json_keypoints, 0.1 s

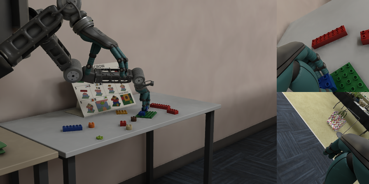R 563 -298 1137, 0 0 -100, 100 0 0, 96, tips 15 -12 123, 21 106 124, 4 106 125, -13 107 122. L 447 714 781, 0 0 -100, -3 -100 0, 26, tips 15 -25 124, 24 -66 126, 6 -67 125, -10 -42 56. Base. Camera 936 -1368 1308, -24 95 -20, 97 25 0
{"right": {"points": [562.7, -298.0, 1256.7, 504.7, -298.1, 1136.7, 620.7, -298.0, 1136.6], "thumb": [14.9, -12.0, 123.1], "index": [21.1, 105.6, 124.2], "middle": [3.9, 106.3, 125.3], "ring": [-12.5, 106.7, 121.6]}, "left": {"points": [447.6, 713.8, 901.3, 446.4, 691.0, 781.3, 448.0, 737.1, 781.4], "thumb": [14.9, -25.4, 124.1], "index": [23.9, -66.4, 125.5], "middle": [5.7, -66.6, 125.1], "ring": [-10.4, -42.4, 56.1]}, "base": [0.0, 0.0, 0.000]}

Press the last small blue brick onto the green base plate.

{"right": {"points": [562.9, -297.9, 1256.8, 505.0, -297.9, 1136.8, 621.0, -297.9, 1136.8]}, "left": {"points": [447.9, 712.5, 897.9, 447.3, 697.3, 777.8, 448.5, 728.9, 778.0], "thumb": [16.8, -47.6, 117.5], "index": [22.5, -55.5, 122.5], "middle": [5.3, -55.6, 121.1], "ring": [-10.4, -42.4, 56.0]}, "base": [0.1, 0.2, 0.000]}
